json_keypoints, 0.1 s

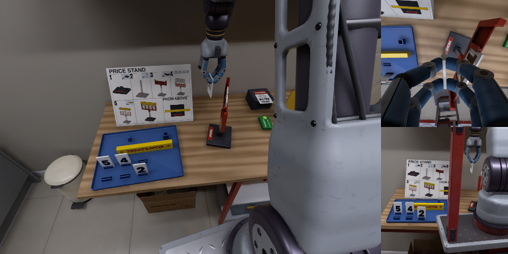R 771 -83 1134, 0 0 -100, -10 -99 0, 0, tips 18 -7 146, 18 7 146, -18 8 146, -18 -7 146. Base. Head -17 47. Camera 213 167 1505, 65 -19 -73, -29 -96 0
{"arm": {"points": [770.6, -82.6, 1253.6, 771.8, -73.1, 1133.5, 769.7, -93.0, 1133.6], "thumb": [18.5, -7.0, 145.6], "index": [18.4, 7.1, 146.3], "middle": [-18.4, 7.5, 146.0], "ring": [-18.4, -6.7, 146.0]}, "base": [0.0, 0.0, 0.000], "head": [-0.289, 0.825]}

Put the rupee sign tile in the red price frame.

{"arm": {"points": [787.8, -130.5, 1275.6, 790.3, -122.4, 1155.4, 784.6, -141.6, 1155.7], "thumb": [18.5, 18.9, 128.6], "index": [18.4, -30.4, 118.0], "middle": [-18.4, -29.9, 118.8], "ring": [-18.4, 30.0, 119.4]}, "base": [0.0, -0.2, 0.000]}
